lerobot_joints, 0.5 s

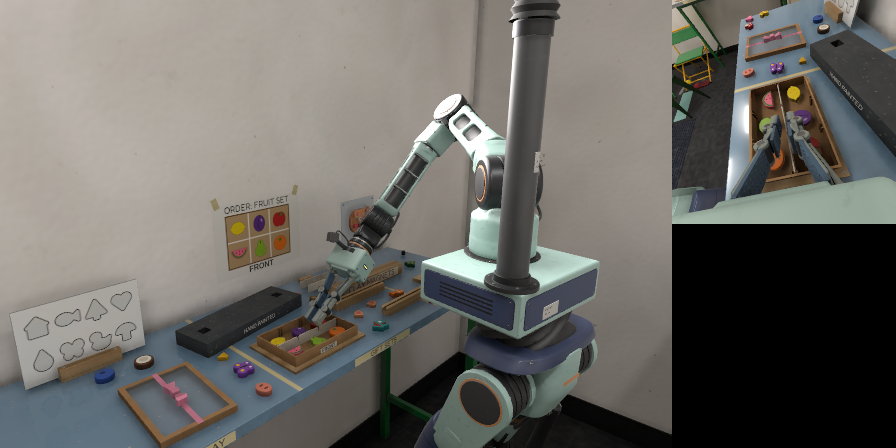R joints 38 67 49 131 23 9 50, 326 263 858, -11 76 -64, 99 15 1, 12. Torso joints 398. Base. Camera -496 819 1333, 77 -58 -25, -60 -80 -1
{"j1.pos": 38.0, "j2.pos": 67.4, "j3.pos": 48.8, "j4.pos": 131.0, "j5.pos": 23.4, "j6.pos": 9.2, "j7.pos": 49.9, "grip.pos": 9, "t1.pos": 398.3, "forward.pos": 0.0, "left.pos": 0.0, "turn_left.pos": 0.0}

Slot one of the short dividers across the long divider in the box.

{"j1.pos": 24.7, "j2.pos": 42.7, "j3.pos": 37.0, "j4.pos": 120.8, "j5.pos": 21.5, "j6.pos": 26.6, "j7.pos": 66.3, "grip.pos": 16, "t1.pos": 399.4, "forward.pos": -0.1, "left.pos": 0.0, "turn_left.pos": 0.0}
